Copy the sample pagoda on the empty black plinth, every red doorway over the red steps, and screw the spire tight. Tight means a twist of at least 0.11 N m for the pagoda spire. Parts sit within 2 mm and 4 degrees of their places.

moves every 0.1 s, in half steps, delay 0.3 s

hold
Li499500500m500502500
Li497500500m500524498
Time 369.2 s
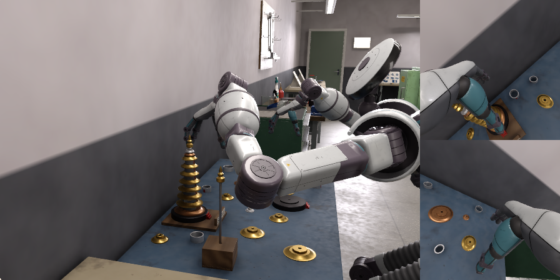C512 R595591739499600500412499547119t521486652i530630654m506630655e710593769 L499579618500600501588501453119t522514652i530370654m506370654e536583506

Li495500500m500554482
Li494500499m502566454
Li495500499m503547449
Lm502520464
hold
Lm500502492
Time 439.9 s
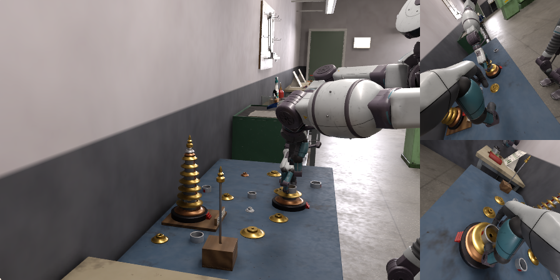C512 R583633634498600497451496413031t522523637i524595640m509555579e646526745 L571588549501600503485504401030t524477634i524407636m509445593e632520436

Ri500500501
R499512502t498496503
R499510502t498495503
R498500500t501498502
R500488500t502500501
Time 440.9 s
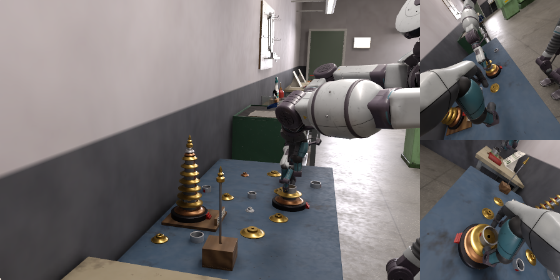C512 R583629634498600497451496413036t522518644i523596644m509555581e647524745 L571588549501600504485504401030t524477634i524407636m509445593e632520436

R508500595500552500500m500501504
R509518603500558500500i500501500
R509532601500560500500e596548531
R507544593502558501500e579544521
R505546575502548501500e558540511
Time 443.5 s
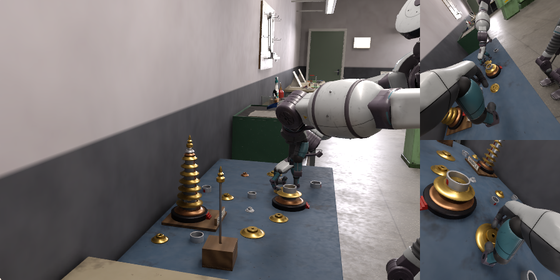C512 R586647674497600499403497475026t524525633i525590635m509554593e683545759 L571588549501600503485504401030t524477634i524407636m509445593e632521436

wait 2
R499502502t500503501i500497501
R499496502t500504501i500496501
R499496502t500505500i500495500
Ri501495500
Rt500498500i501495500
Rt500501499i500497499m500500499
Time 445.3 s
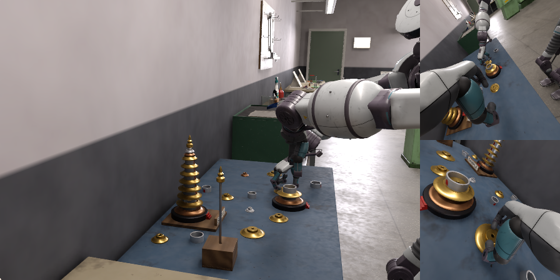C512 R586646674497600499403497475020t524529634i525585636m509554584e683544759 L571588549501600503485504401030t524477634i524407636m509445593e632521436

Rt501510497i502490496m500501498
Rt501509497m500501498
R500498500e498494500
R500492500i501491496e498492500
R500482498e500488502
R499468496500498502500t501511496i502489496
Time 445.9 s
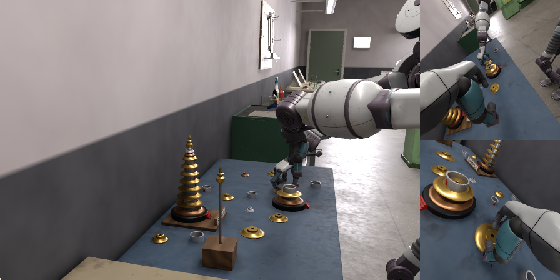C512 R586646674497600499403497475020t524529634i526585636m509556578e683544759 L571588549501600503485504401030t524477634i524407636m509445593e632521436

R494454485500492502500t501513495i502487495
R490444467500482500500t501515495i503486494
R482436447500472500500t501517493i503484492
R476428430500462500500t501519492i503482491e435448486
R471426420500458498500t501520492
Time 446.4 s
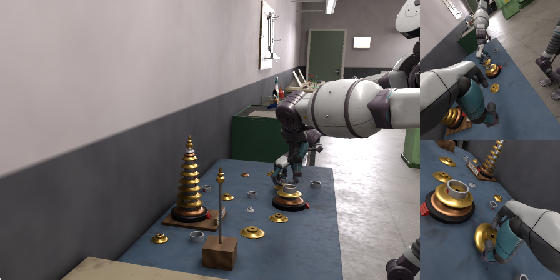C512 R585639672496600499404496471020t525529634i526584636m509556578e683541759 L571588549501600503485503401030t524477634i524407636m509445593e632520436

R471430418500456498500
R475444428500460498500t502520492
R481460445500470500500
R488476464500482500500
R496492482500490500500
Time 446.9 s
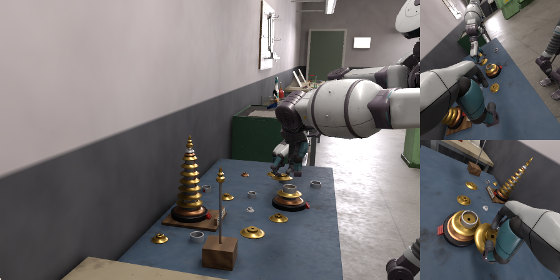C512 R578621651497600498423497437020t524529635i525584636m509556578e664526754 L571588549501600503485503401030t524477634i524407636m509445593e632520436

R499498494
hold
hold
hold
hold
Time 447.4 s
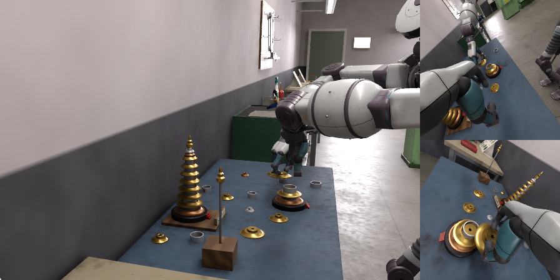C512 R576618646497600498429497430020t525529635i525584636m509556578e658523752 L571588549501600503485503401030t524477634i524407636m509445593e632520436

R500498500498500499500
hold
R500498500500500500500
Re495494497
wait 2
R505498495
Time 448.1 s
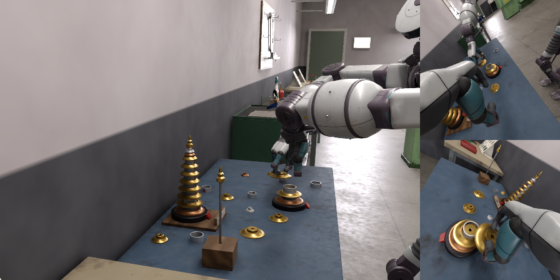C512 R576618646498600497429497430020t525529635i525584636m509556578e658523752 L571588549501600503485504401030t524477634i524407636m509445593e632520436

R507500488
R515502476
R519504465
R523508458
R525508455
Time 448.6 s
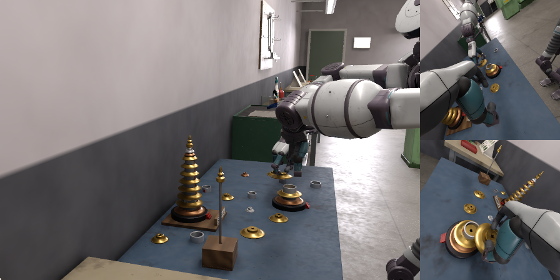C512 R577619644498600498429497430020t525529635i525584636m509556578e657524751 L571588549501600503485504401030t524477634i524407636m509445593e632520436

R522510462
R515510474
R511514485
R506514492e495508495
R503514497
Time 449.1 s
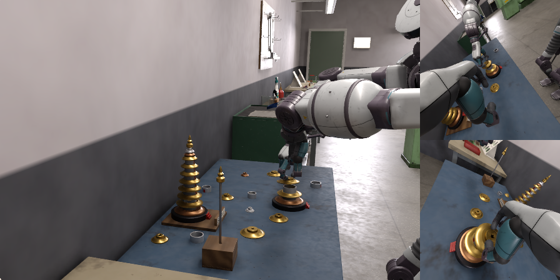C512 R583622634498600498429497430020t525529635i525584636m509556578e654530749 L571588549501600503485504401030t524477634i524407636m509445593e632520436

R502512500
R502510500
R500506500
hold
hold
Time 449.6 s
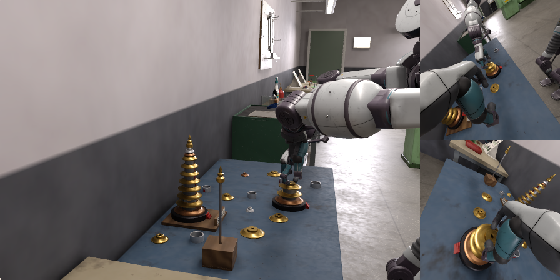C512 R584626633498600498429497430020t525529635i525584636m509556578e653532748 L571588549501600503485504401030t524477634i524407636m509445593e632520436

hold
R500506500t501510497i502490496
Rt500500501i500499500
Rt500499500i500501500
Rt500499500
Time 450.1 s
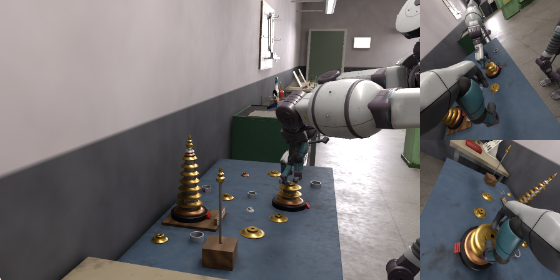C512 R584626633498600498429497430020t525530634i525585636m509556578e653533748 L571588549501600503485504401030t524477634i524407636m509445593e632520436

Rt500498500i500502500
Rt500498500i500502500
Rt500495500i499505500m500500501
Rt500495500i499506499m500499507
Rt499497500m500498509
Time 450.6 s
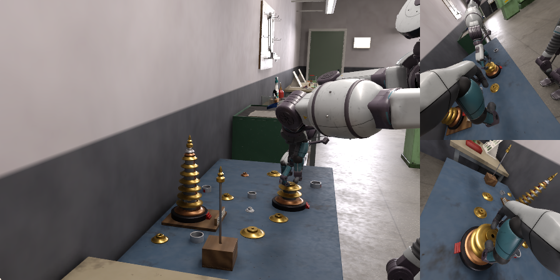C512 R584627633498600498429497430022t525528634i525586636m509556578e653533748 L571588549501600503485504401030t524477634i524407636m509445593e632520436

Rt500500499m500498509
R500496500m500500507
R500490500m500501505
R500480502
R502468501500498500500
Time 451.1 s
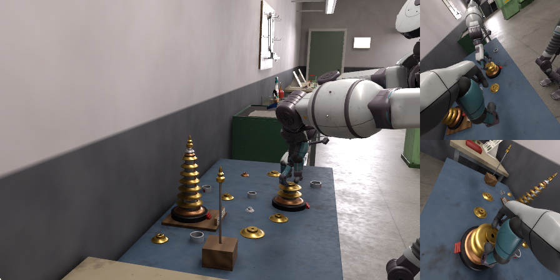C512 R584627633498600498429497430029t524523634i524592635m509553587e653533748 L571588549501600503485504401030t524477634i524407636m509445593e632520436

R509462512500496500500m500500501
R521464530500492500500
R538474557500488500500e557450534
R555484580500482500500e581444541
R565494596500478498500e601448544
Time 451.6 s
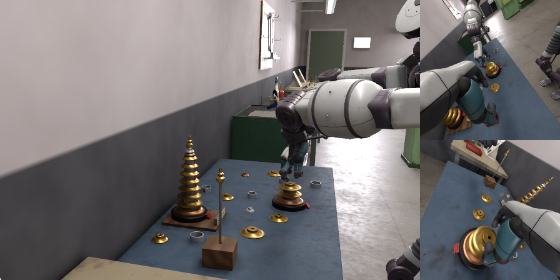C512 R585620635497600498430497428029t525524633i524593635m509554592e657527751 L571588549501600504485504401030t524477634i524407636m509445593e632520436

R569500601500478498500e608458539
R569514601500478498500e608476532
R566526600500476498500e615508529
R567540602499474496500e616534522
R568554599501474496500e602534515
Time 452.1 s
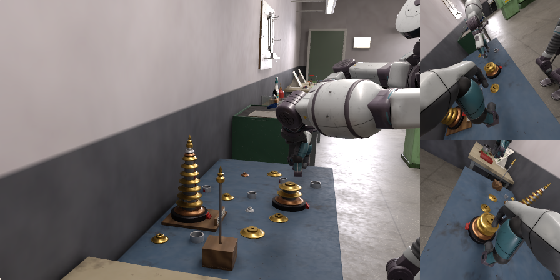C512 R599617654497600497442496418029t525524633i524593635m509554593e678517760 L571588549501600504485504401030t524477634i524407636m509445593e632520436

R565560596501476498500e582524508
R562562588501476498500e567516505
R553558576500480498500e548514501
R538550559500484498500
R523540538501490498500
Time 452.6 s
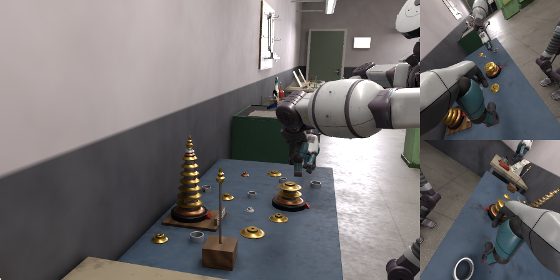C512 R619629683498600497464496407029t525524633i524593635m509554593e709523765 L571588549501600504485504401030t524477634i524407636m509445593e632521436

R510526518
R503514505
hold
R500502500
hold
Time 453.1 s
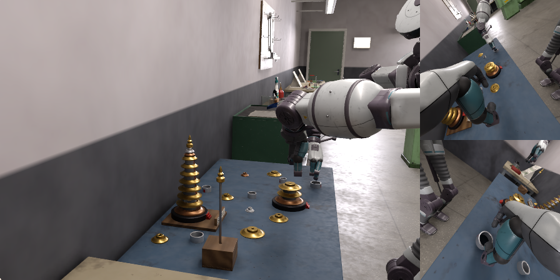C512 R626639693499600496473496404029t525524633i524593635m509554593e713525765 L571588549501600503485504401030t524477634i524407636m509445593e632521436

hold
R500500500500492500500t498496506i499503505
R500498500500484500500t497496507i499504506
R500500500500472500500i499503505
R500500500500460500500t498499502
R500502500500448500500e444502497
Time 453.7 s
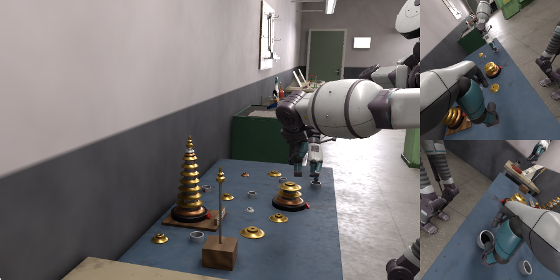C512 R626640694499600497475496403030t524523634i524594637m509554593e712526765 L571588549501600503485504401030t524477634i524407636m509445593e632521436

R500500500500442500500
R500500498501438498500t502500500
R500502498501438498500e419500488
R500502498501436498500
R500500500501436498500
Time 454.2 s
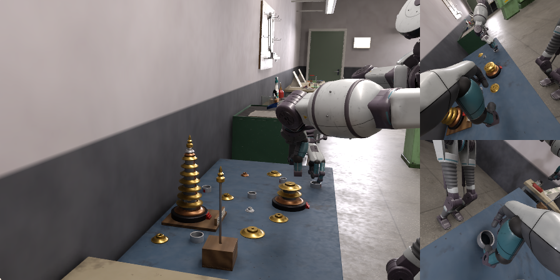C512 R626640694499600496519496402035t521520640i523597642m509554593e698527764 L571588549501600503485503401030t524477634i524407636m509445593e632520436

R500500500501438498500e428498484
R500500500502438500500
R500500500502438500500
R501500498501438498500e433492478
R501500498501438498500
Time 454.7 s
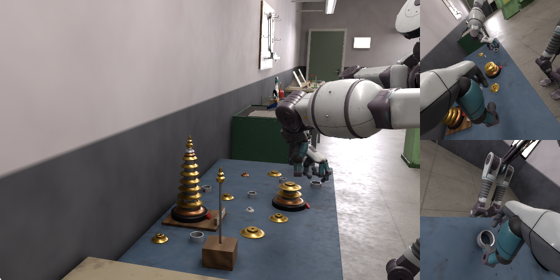C512 R627640693502600497570496428035t523520640i523597642m509554593e680526760 L571588549501600503485503401030t524477634i524407636m509445593e632521436

R500500498502438500500
R500500498502444500500
R502500500502452500500
R502500500502464500500
R500500500502478500500
